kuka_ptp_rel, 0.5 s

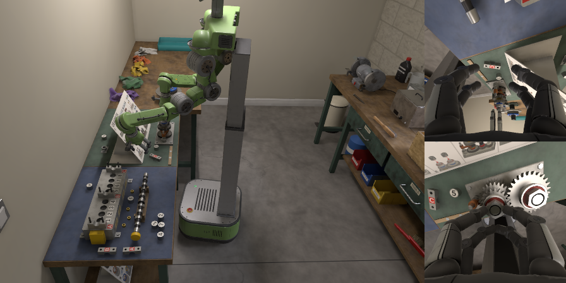R joints -43 -40 74 72 130 134 -92, 313 22 961, 0 0 -100, -7 -100 0, 23, tips 19 -19 146, 18 20 146, -18 5 141, -18 -4 141. L joints 42 -19 83 31 133 152 -113, 373 373 972, -9 -41 -91, 98 -21 0, 55, tips 19 36 146, 18 -36 146, -18 -35 146, -18 35 147. Torso joints 825. Base. Camera -120 1704 2023, 7 -81 -58, -99 -11 5

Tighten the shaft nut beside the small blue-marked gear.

R: PTP_REL {A1 -0.56, A2 9.63, A3 -10.68, A4 4.52, A5 -5.07, A6 6.95, A7 52.46}
R: GRIP(8.2)
L: PTP_REL {A1 0.02, A2 -0.13, A3 0.10, A4 0.05, A5 -0.02, A6 0.02, A7 -0.03}
L: GRIP(55.5)
